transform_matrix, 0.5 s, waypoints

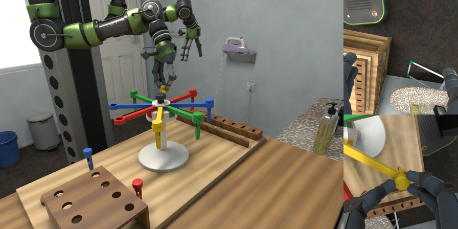R 419 -37 228, -8 3 -100, -91 40 8, 16, tips 0 -17 144, 12 17 146, -12 17 146. L 330 383 260, 0 0 -100, 17 99 0, 126, tips 0 75 145, 12 -74 147, -12 -74 147. Base. Camera 836 -679 449, -48 78 -41, 86 51 -3
right matrix: -0.401 -0.913 -0.075 0.419 -0.916 0.399 0.032 -0.037 0.000 0.082 -0.997 0.228; gripper: 0.016; thumb: 0.000 -0.017 0.144; index: 0.012 0.017 0.146; middle: -0.012 0.017 0.146
left matrix: -0.986 0.167 0.002 0.330 0.167 0.986 -0.003 0.383 -0.003 -0.002 -1.000 0.260; gripper: 0.126; thumb: 0.000 0.075 0.145; index: 0.012 -0.074 0.147; middle: -0.012 -0.074 0.147
base: 0.000 0.000 0.000

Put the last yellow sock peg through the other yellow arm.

right matrix: -0.401 -0.913 -0.073 0.419 -0.916 0.399 0.033 -0.037 -0.001 0.080 -0.997 0.228; gripper: 0.023; thumb: 0.000 -0.020 0.145; index: 0.012 0.020 0.147; middle: -0.012 0.021 0.147
